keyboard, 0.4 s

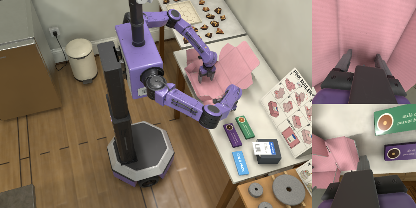R 406 1565 1062, -2 99 12, 29 12 -95, 0. L 317 1611 1342, 0 100 0, -96 0 -29, 71. Base. Camera 1626, 0 82 58, 100 1 0

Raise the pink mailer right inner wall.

R> d7 f26 s5 i18 q1 j1 B 0 0 0.1
